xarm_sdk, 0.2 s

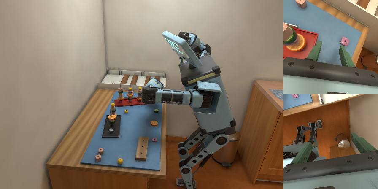R 157 -396 1195, 0 0 -100, 1 -100 0, 110. L 394 -154 958, 21 -66 -72, -95 -31 0, 50. Base. Camera 338 1461 1761, 8 -89 -45, -99 -10 2
right.set_servo_cartesian([157.0, -395.6, 1195.4, 179.9, -0.1, 0.3])
right.set_gripper_position(850)
left.set_servo_cartesian([393.7, -154.3, 958.1, 179.8, -43.9, -71.8])
left.set_gripper_position(385)
base.move(0.0, 0.0, 0.0)

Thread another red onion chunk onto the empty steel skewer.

right.set_servo_cartesian([157.4, -395.8, 1195.1, 179.9, -0.1, 0.3])
left.set_servo_cartesian([372.0, -191.8, 954.0, 179.5, -44.6, -80.0])
base.move(-0.1, 0.0, 0.0)
